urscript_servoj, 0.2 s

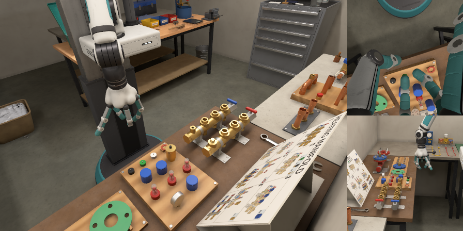R joints 22 27 126 3 33 -46, 427 -143 136, -7 6 -100, 93 36 -5, 31, tips 0 -25 146, 110 -35 132, 13 19 146, -14 18 146, -110 -35 132. Torso joints 785. Base. Camera 993 -357 585, -63 47 -61, 63 78 -5
servoj([0.3913, 0.4693, 2.1935, 0.0535, 0.5697, -0.8077])
rq_move(205)
set_thumb([0.000, -0.025, 0.146])
set_index([0.110, -0.035, 0.132])
set_middle([0.013, 0.019, 0.146])
set_ring([-0.014, 0.018, 0.146])
set_little([-0.110, -0.035, 0.132])
set_torso([0.785])
set_base([0.000, 0.000, 0.0000])

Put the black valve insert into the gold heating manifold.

servoj([0.3836, 0.4720, 2.1796, 0.0005, 0.4380, -0.7984])
rq_move(217)
set_thumb([0.000, -0.025, 0.147])
set_index([0.113, -0.036, 0.129])
set_middle([0.014, 0.020, 0.147])
set_ring([-0.015, 0.019, 0.147])
set_little([-0.112, -0.036, 0.129])
set_base([0.000, 0.000, 0.0001])
